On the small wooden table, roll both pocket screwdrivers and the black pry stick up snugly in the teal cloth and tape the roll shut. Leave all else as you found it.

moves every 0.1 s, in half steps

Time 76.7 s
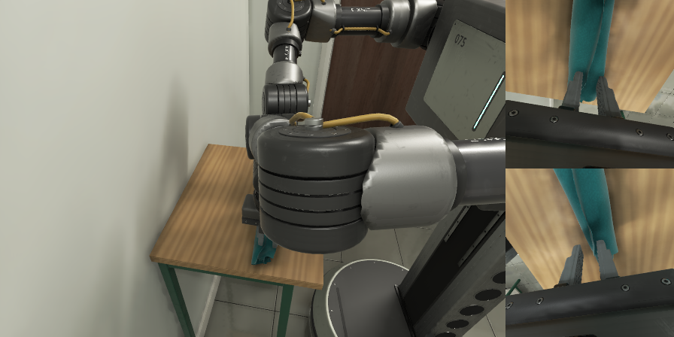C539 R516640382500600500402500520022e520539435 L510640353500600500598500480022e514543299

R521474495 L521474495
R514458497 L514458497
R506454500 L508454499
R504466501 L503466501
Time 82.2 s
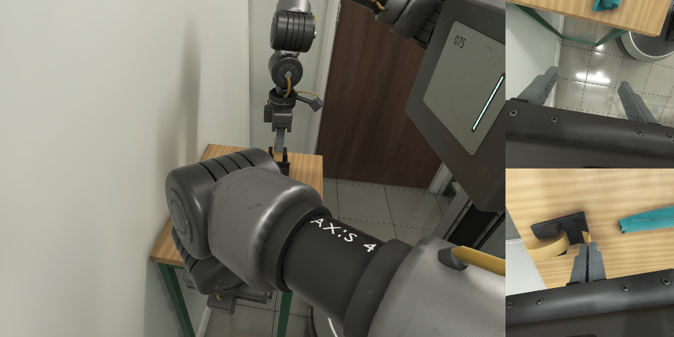C539 R518615412499600491492491401001e530515470 L493615310505596527598500479090e534531252

R502500518477500502500
R502500518477500502500
R502500516477500502500
R503498514480500503500
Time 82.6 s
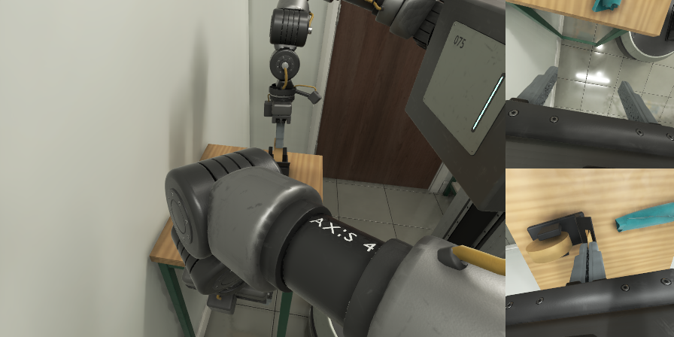C539 R519615415498597476492476403001e536520485 L493615310505596527598500479090e534531252

R503500514482500502500
R501500515484500502500
R500500513484500502500
R500498513485500501500
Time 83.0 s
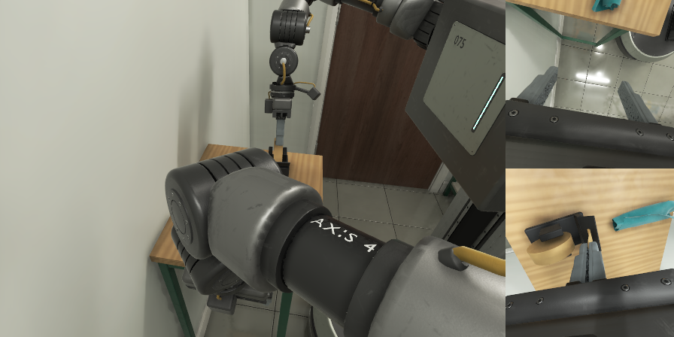C539 R519615418497594465493465407001e541524495 L493615310505596527598500479090e534531252

R502494512487500500500
R502492512
R501488510496500499500
R501486510
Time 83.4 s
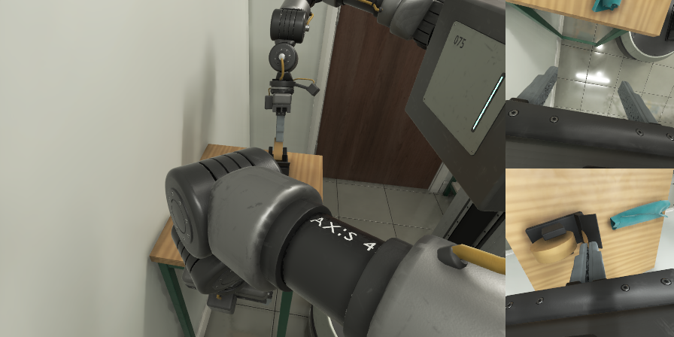C539 R519613420497591460493459409001e545526501 L493615310505596527598500479090e534531252

R503486508
hold
R501496502
hold
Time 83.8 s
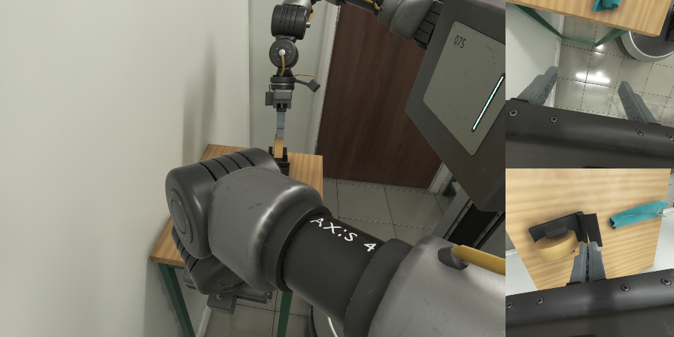C539 R519612421497591459493459409001e546525502 L493615310505596527598500479090e534531252

hold
hold
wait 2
R499480496515500499500e482462468 L505510521511500496497
R495460493527496499500e470426432 L513520542521500495495
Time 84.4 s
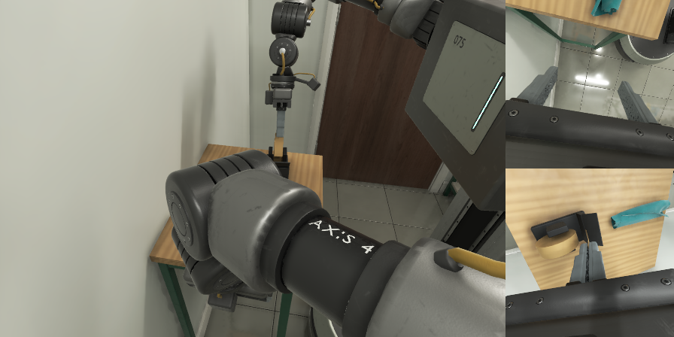C539 R519611422497592462492461408001e545523500 L494615311506596528598500479090e534532251

R486450473539486501500e452412394 L517528555528500494500
R478460455539474501500e446428373 L517528555530500496500
R467476435533458503500e442446355 L516526558530500494500
R459494425529446505500 L517526560530500494495
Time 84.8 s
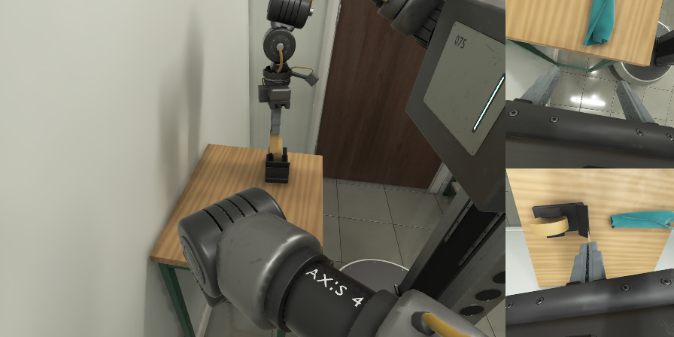C539 R514603411501599487514487402001e536508477 L497621324511587548598500479080e534540250

R456504418523438505500 L515526560530500494500
R457510413518434504500 L517526560530498494500
R456514412512432504500 L516526558530498494500
R456522412506428504500 L519526559530500496496
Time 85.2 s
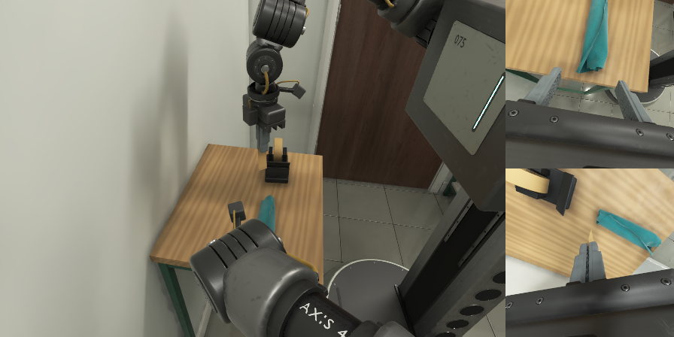C539 R505605394501600500556499417001e528506448 L501626336514575564598499480076e534550250

R457528415501426502500 L519526559530500496500e505550502
R458532417501428502500 L516524558530500494500
R464538423501434502500 L514520552528500494500
R470546428499442503500 L513518544524500496500
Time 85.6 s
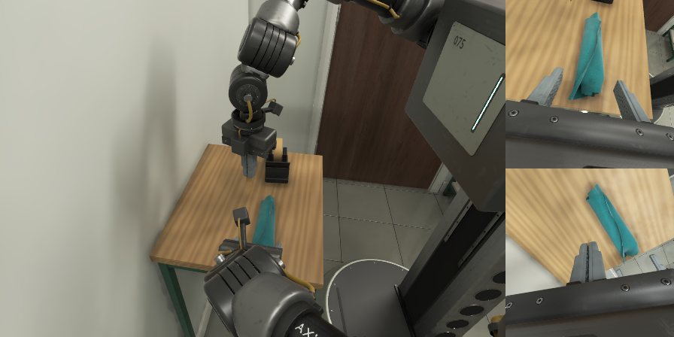C539 R498611380500600501586500448001e527511427 L503631346516562576598500479076e535560251

R477556442498452501500e491558439 L509510526
R481560454498464501500e488572453 L504504511506500498497
R488560466498472501500e489572468
R493552473498478501500e493562473 L501500502500500500500
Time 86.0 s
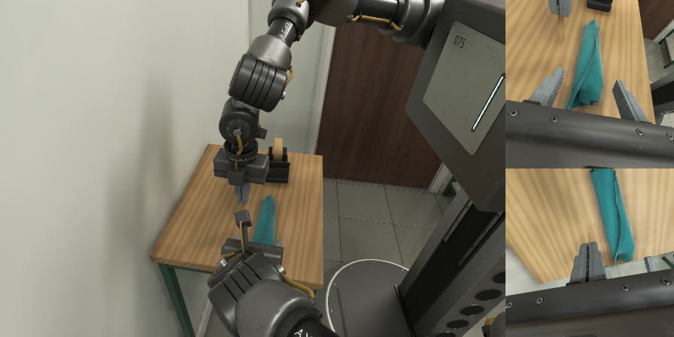C539 R494624369501600500597499476001e525524416 L504632349517557580598500479073e535564252

R497532484501486502500e497538484 L500500500
hold
hold
hold
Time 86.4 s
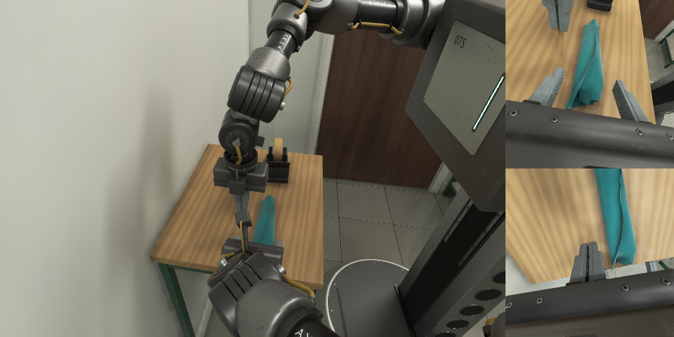C539 R494626367500600500598500480001e525529414 L504632349517557580598500479073e535564252

hold
hold
hold
L504516511
L506532523
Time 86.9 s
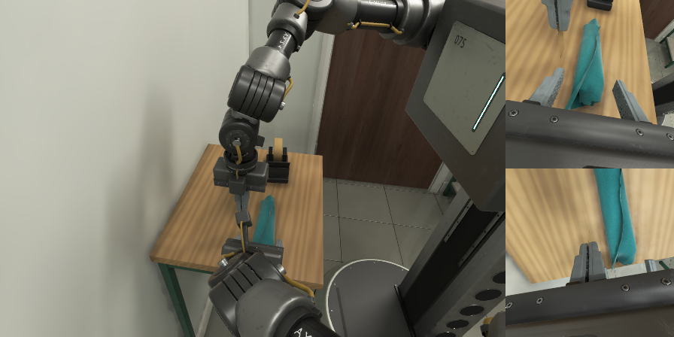C539 R494626367500600500598500480001e525528414 L505634351517557580598500479073e535565253

R500500500 L508542529
L505538526
L505534520
L503528514
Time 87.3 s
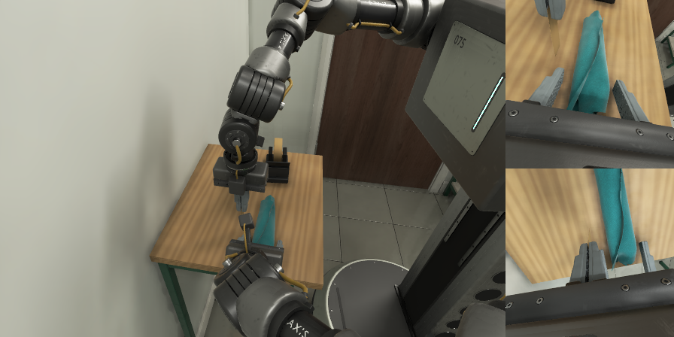C539 R494626367500600500598500480001e525528414 L506641355517557580598500479073e533570257

L503518508
hold
hold
L500500500500500500497
L500500500500500500496
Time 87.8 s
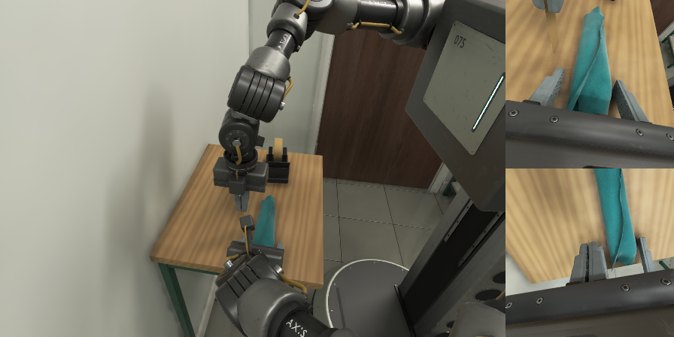C539 R494626367500600500598500480001e525528414 L506643356517557580598500479073e533572258

hold
L500500500500500500497
hold
L500500500500500500497
